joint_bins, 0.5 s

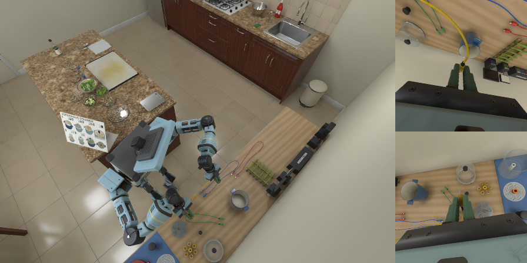R joints 110 31 -69 110 -121 105 77, 541 -133 341, 60 -8 -79, -13 -99 0, 11. L joints 125 40 -91 107 -107 78 -116, 570 158 325, 58 -6 -81, 10 99 0, 11. Torso joints 466. Base. Camera 695 -244 1643, -30 42 -85, 83 55 -2

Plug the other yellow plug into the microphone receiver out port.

145 126 115 121 138 130 145 0 133 134 136 124 145 125 95 0 128 128 128 128
